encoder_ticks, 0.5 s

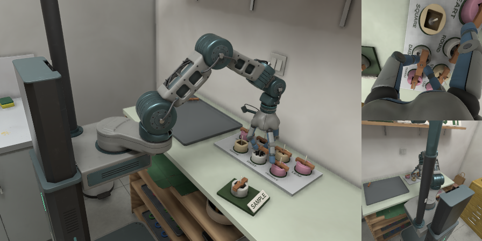R joints 60 -46 38 88 0 54 14, 572 -250 84, 0 0 -100, 89 -46 0, 20, tips 0 -19 157, 112 0 147, 0 20 157, -112 0 147. Torso joints 589. Base. Camera -273 -868 713, 51 72 -47, 82 -57 3
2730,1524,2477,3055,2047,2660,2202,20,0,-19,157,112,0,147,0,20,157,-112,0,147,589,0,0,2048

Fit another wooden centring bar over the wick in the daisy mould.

2729,1525,2499,3064,2047,2628,2202,23,0,-21,157,112,0,147,0,22,157,-112,0,147,589,0,0,2048
